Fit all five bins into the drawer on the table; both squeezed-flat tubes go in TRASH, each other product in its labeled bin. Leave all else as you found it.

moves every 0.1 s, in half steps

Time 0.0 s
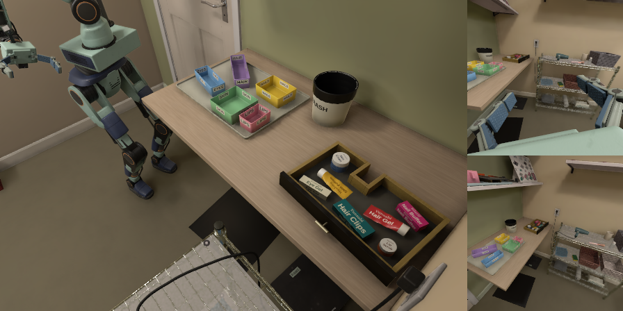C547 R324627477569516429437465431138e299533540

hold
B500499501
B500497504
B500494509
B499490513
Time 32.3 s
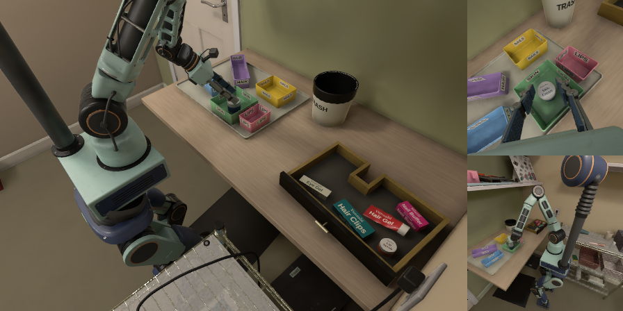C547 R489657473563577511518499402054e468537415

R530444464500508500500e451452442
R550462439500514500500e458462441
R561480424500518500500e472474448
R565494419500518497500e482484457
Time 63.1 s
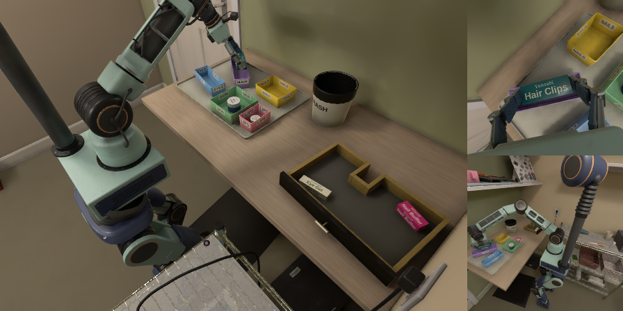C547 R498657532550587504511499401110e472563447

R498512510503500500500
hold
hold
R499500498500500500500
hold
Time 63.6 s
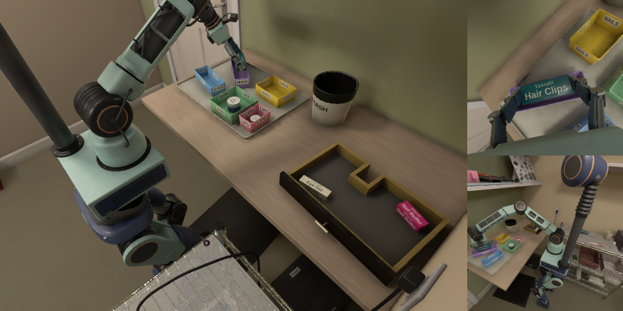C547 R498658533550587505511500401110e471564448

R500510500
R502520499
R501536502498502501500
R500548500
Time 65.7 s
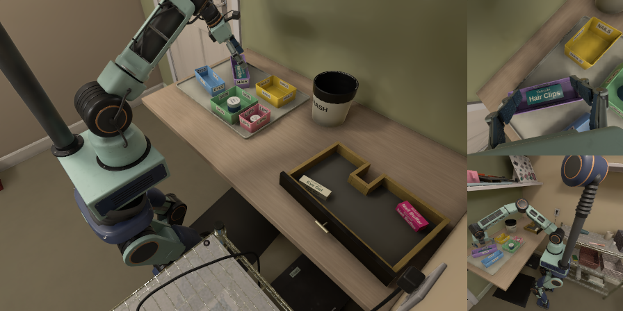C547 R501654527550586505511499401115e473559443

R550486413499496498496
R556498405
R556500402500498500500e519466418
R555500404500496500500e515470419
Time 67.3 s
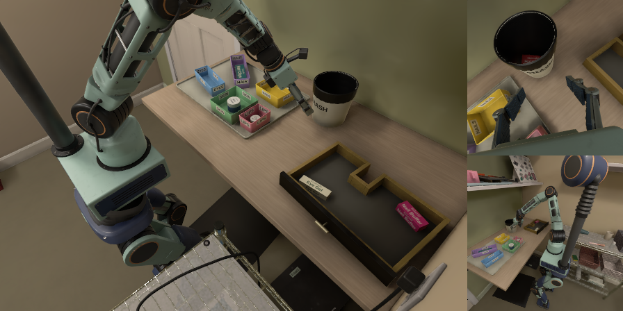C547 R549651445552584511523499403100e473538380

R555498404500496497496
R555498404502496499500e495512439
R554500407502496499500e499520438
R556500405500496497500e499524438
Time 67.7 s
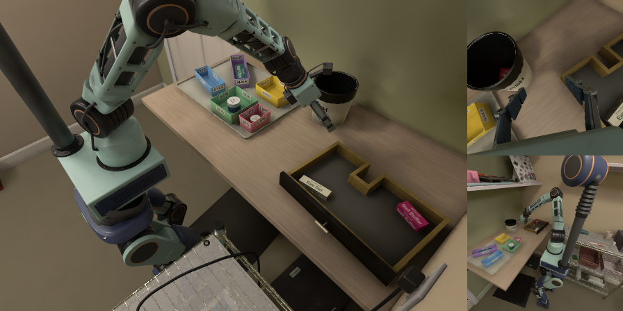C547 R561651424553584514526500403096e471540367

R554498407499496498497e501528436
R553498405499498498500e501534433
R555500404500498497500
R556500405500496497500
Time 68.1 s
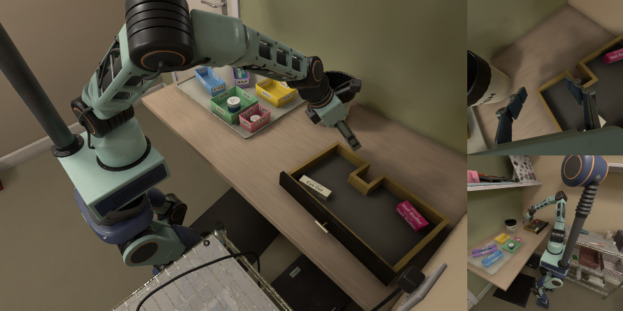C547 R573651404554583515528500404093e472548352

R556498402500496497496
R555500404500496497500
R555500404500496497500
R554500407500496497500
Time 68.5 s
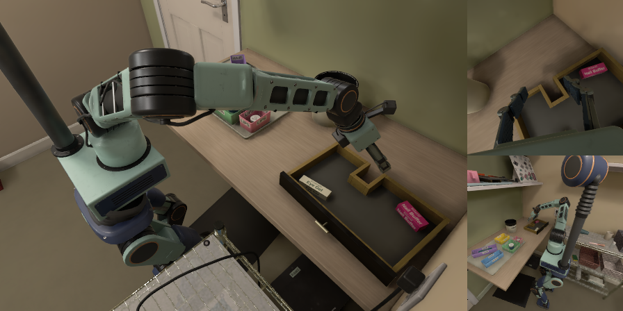C547 R584651385554582517531500405089e472561338

R555500404500496497497
R554502407500496497500
R553508408499496498500
R548524420499496498500
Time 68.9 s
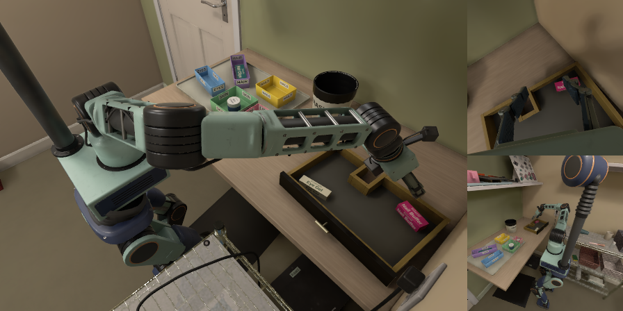C547 R598651362554582520534500406086e475577331

R538538436500498497500
R525536458
R513524476497500497500
R505512490
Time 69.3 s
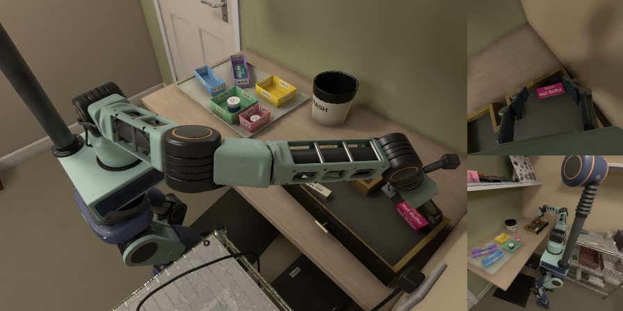C547 R604658352554581521536500407086e479588330

R503504497499500498500
hold
hold
hold
hold
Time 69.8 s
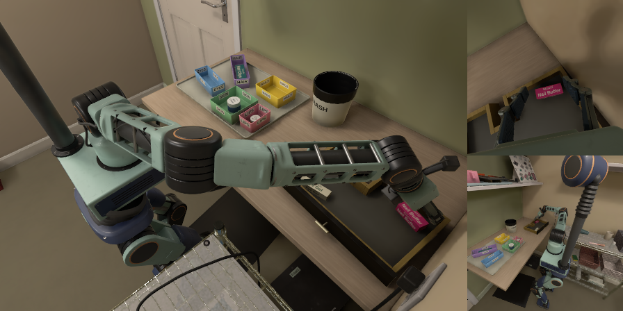C547 R604659352555581520536499407086e479588330

R498510501
R497522500501500502500
R499532498
R500536500
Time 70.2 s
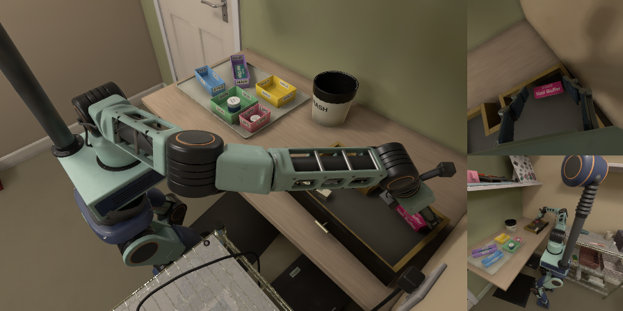C547 R604664351554581521536500407086e479590330

R500530503
R498522504
R498518504
R500516503
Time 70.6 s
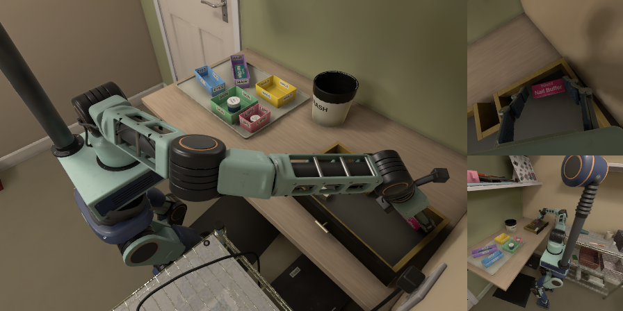C547 R604669352554581521536500407086e480593329

R498514501
R498510501
hold
R500502500
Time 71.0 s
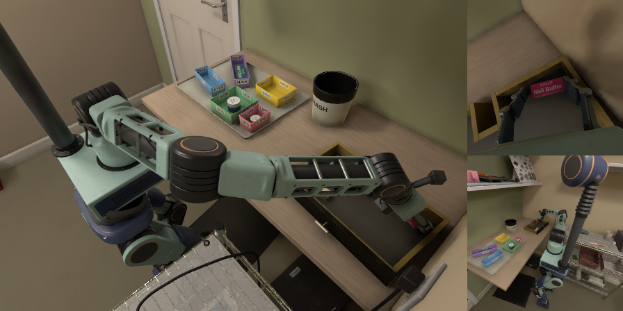C547 R603671353554581521536500407086e480593329

R500500500500500500485
R500500500
hold
hold
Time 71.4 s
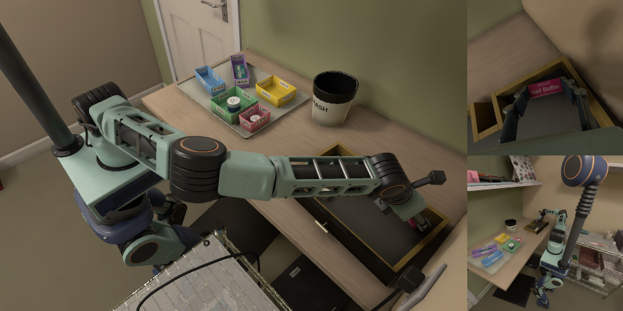C547 R603671353554581521536500407074e480594329

hold
hold
R500488500502500499497
R500472500
R500448500
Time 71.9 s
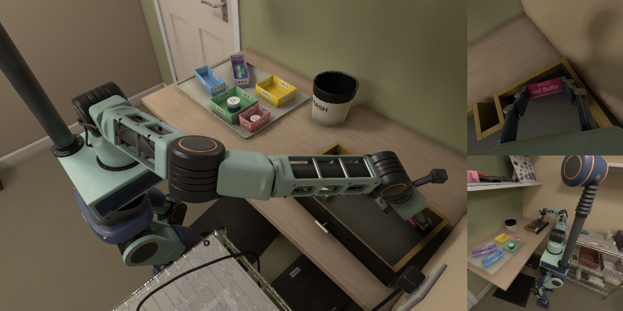C547 R603668352555581521536500407073e479592329

R498430504
R489418515498498501500
R479422531
R461448556500496500500
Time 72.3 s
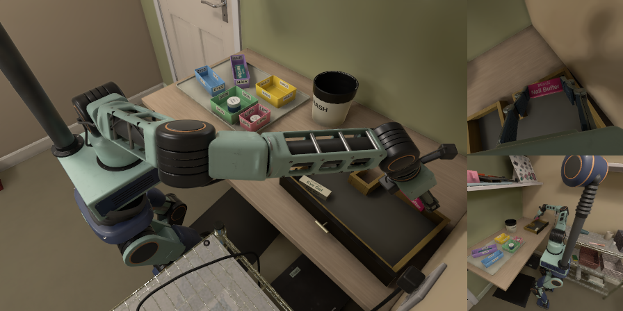C547 R602654355555581521536500407073e476582329

R445480578500494500500
R438496587500494500500
R436500588501494502500
R437500590501494502500
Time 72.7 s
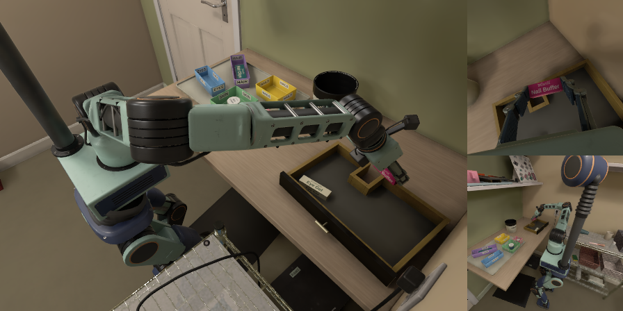C547 R588649374554581523540500408073e470569330

R437500590501494502500
R437500590501492502500
R440500590500492500500
R441500592500494500500
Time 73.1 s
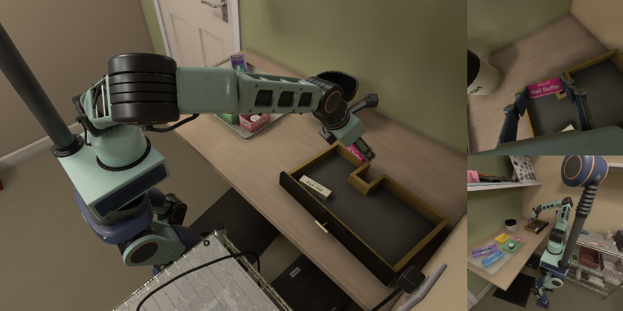C547 R574649393553581526544500410073e466556336

R441500595501494502500
R444498595501494502500
R447500595500492503500e502458558
R451500597498492501500e505464561
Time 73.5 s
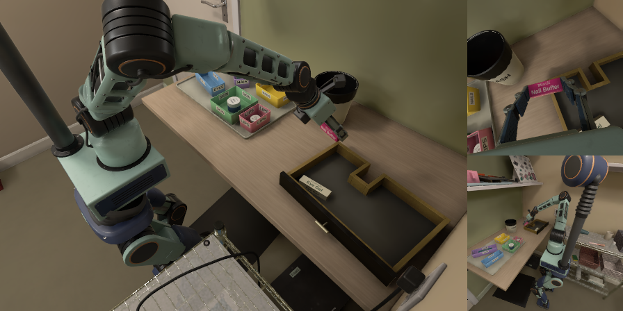C547 R563649411552581528548500412073e466545350

R452500598500494500500e505464567
R454498600501494502500e504466573
R456498600501494502500e506472571
R459500600500494500500e509482566
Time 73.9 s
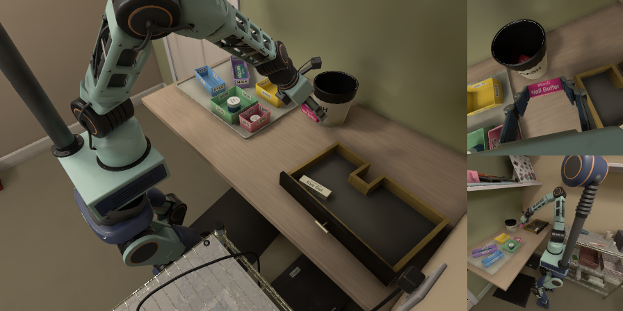C547 R551648436550581531552500415073e467537366

R459500600500494500500e512492558
R462500603501494502500e517498554
R463500602501494502500e521504550
R465500604500494500500e524510550
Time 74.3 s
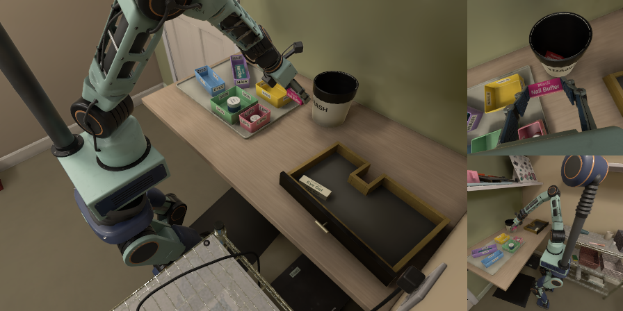C547 R544648455549581532555500417073e470536378

R465500604500494500500e524514550
R463502605500494500500e527516553
R464508599500494500500e528520555
R466524587502494499500e530528553
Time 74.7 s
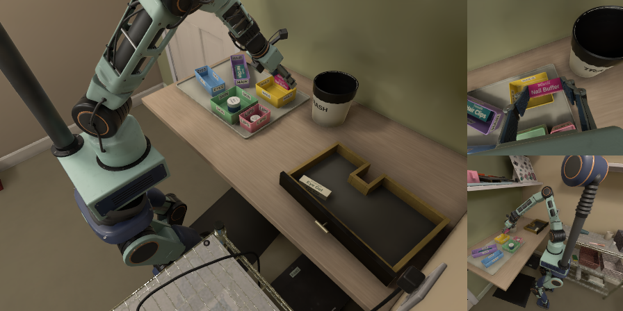C547 R536649478547581534559500419073e476540390

R472538569503494500500
R482534544
R491524523500498500500
R495512510
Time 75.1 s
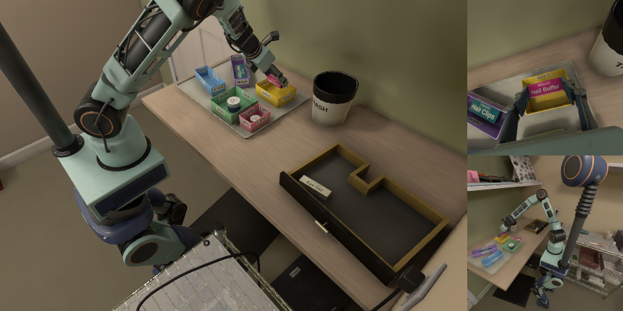C547 R530656491546581536561500421073e481545398

hold
hold
hold
hold
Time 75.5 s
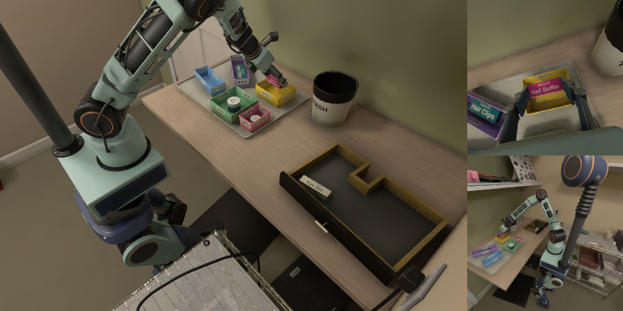C547 R530657491546581536562500421073e482546398

R500510500
R500522500500498500500
R500536500
R500542500
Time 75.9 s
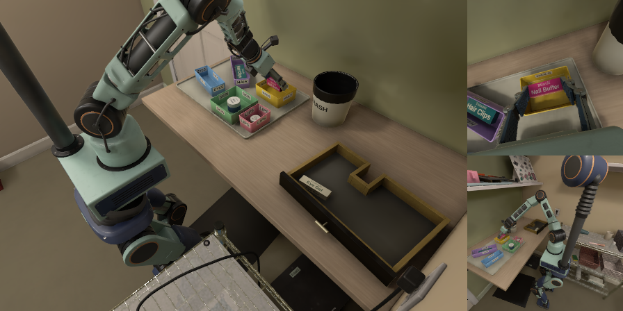C547 R530661491546581536562500422073e484548399

R500538500
R500530500
R500522500
R500516500499500498506
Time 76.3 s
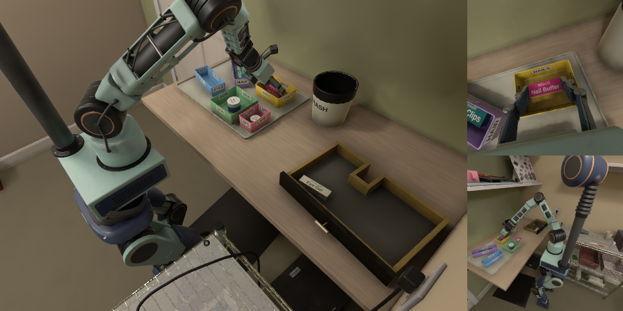C547 R530668491546581536562500422073e487553400

R500508500
hold
hold
R500500500
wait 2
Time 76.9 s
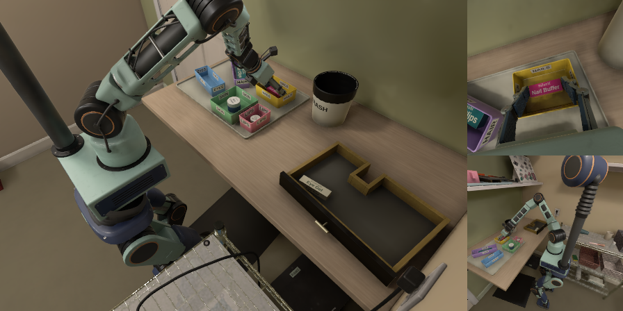C547 R530669491546581536562499422080e488554401

R500490500
R500474500
R499452498
R500434494e467458483
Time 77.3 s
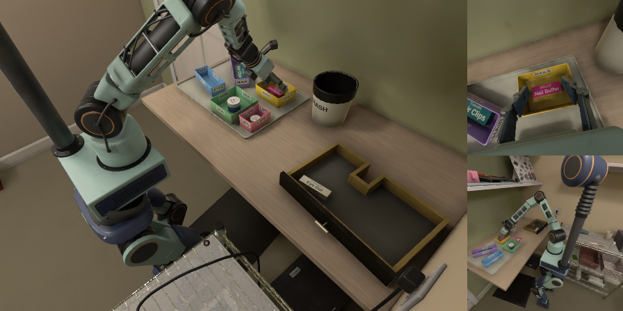C547 R530662491546581536562499422080e485549400

R503428476
R508436454500498500503
R512460427
R515486406501496502505
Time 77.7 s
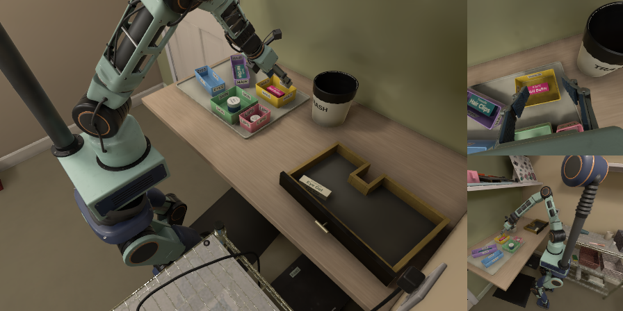C547 R532650479546581537563499423084e475539391

R515500398
R517502396500496500500e468480441
R515502398e469484445
R515502398498496501504e466486450
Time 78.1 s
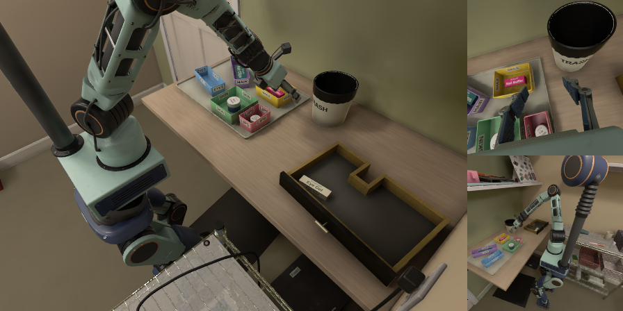C547 R536650456545581539566500424087e468534378

R515502398498496501500e469492448
R515502398499496498500e478508424
R517502396e486528391
R515502398500496500505e486548373
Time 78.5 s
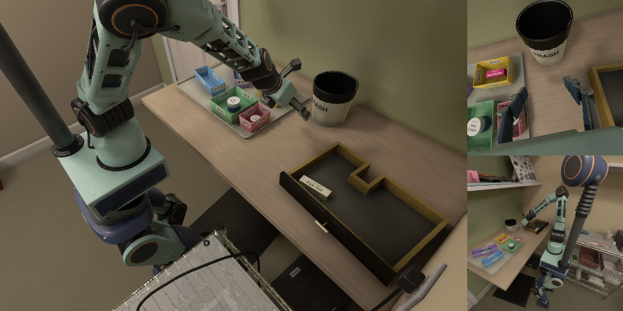C547 R539651434544581539567499426091e462536361

R515502398
R515502398498496501500
R515502398498496501500
R516502395500496500505
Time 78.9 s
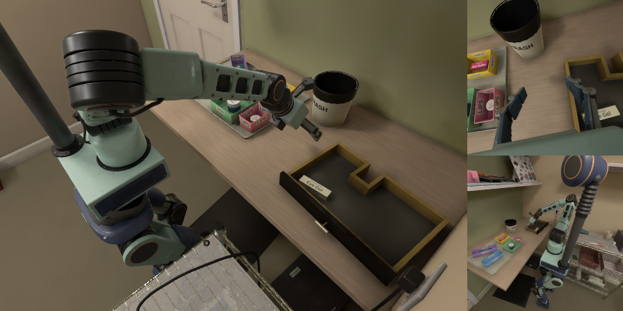C547 R543651412542581541570500428096e456550334

R515502398500494500500
R517502396
R517508399499496498500
R515516403499496498500
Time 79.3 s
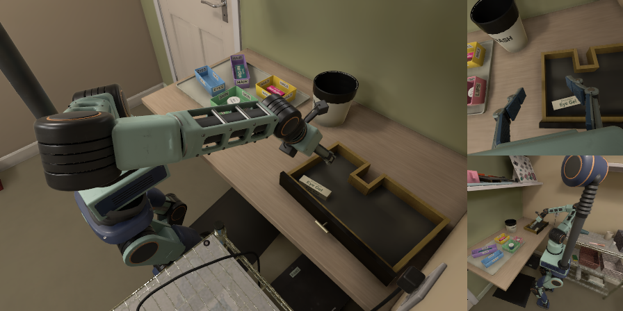C547 R546652389541581542572500431100e447566317

R512528416500496500500
R510538434500498500503
R506534458
R505524478497500500500
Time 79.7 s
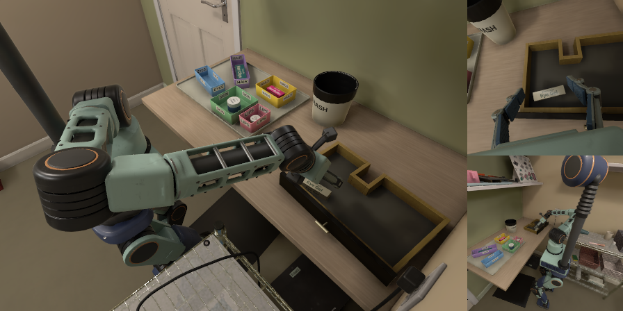C547 R548658377540581543573500432103e443578310

R502514490
hold
R500498500500500500500
hold
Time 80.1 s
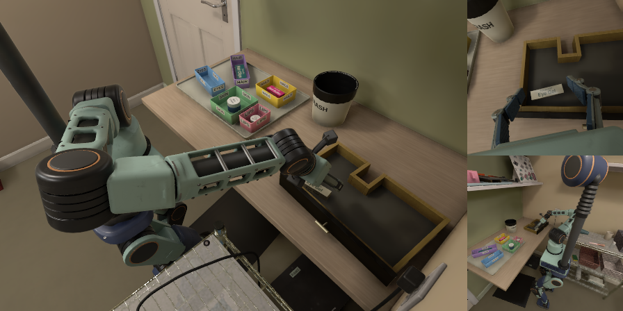C547 R548660376540581543574500432103e443579310

R500500500
hold
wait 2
R500498500495500504500
R500498500491500508500
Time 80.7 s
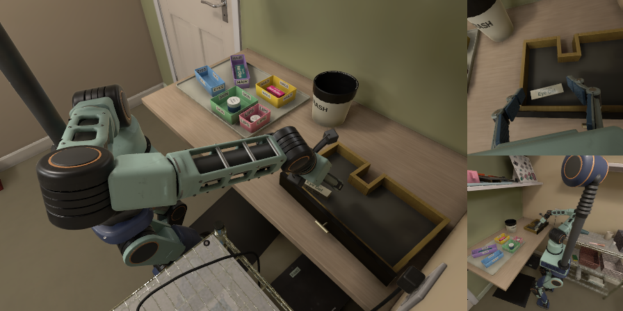C547 R548659376538583541574499432103e444578311

R501498502485500516500
R501498502478500521500
R503496503475500524500
R501498502474500525500
